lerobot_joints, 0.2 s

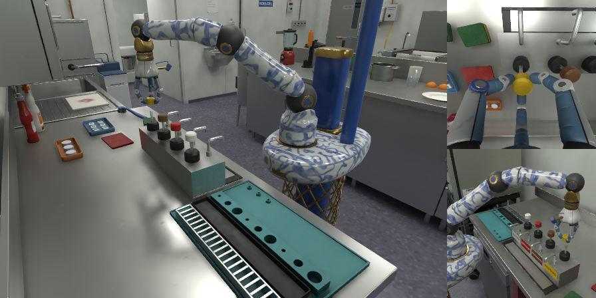R joints 33 48 -43 52 31 90 -115, 421 -453 1129, 1 1 -100, 65 76 1, 30, tips 0 -22 146, 21 12 147, -19 11 146. Torso joints 585. Base. Camera 993 511 1429, -64 -63 -43, -70 72 -1
{"j1.pos": 33.4, "j2.pos": 47.6, "j3.pos": -42.7, "j4.pos": 51.8, "j5.pos": 30.6, "j6.pos": 89.7, "j7.pos": -114.9, "grip.pos": 21, "thumb_x.pos": 0.0, "thumb_y.pos": -21.8, "thumb_z.pos": 146.4, "index_x.pos": 21.2, "index_y.pos": 12.1, "index_z.pos": 146.7, "middle_x.pos": -19.3, "middle_y.pos": 11.4, "middle_z.pos": 146.1, "t1.pos": 585.1, "forward.pos": 0.0, "left.pos": 0.0, "turn_left.pos": 0.0}

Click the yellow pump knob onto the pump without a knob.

{"j1.pos": 32.6, "j2.pos": 47.5, "j3.pos": -42.5, "j4.pos": 54.9, "j5.pos": 30.4, "j6.pos": 86.7, "j7.pos": -115.4, "grip.pos": 10, "thumb_x.pos": 0.0, "thumb_y.pos": -5.2, "thumb_z.pos": 139.3, "index_x.pos": -0.7, "index_y.pos": -1.2, "index_z.pos": 134.7, "middle_x.pos": -0.4, "middle_y.pos": 1.1, "middle_z.pos": 136.2, "t1.pos": 585.3, "forward.pos": 0.1, "left.pos": -0.1, "turn_left.pos": 0.0}
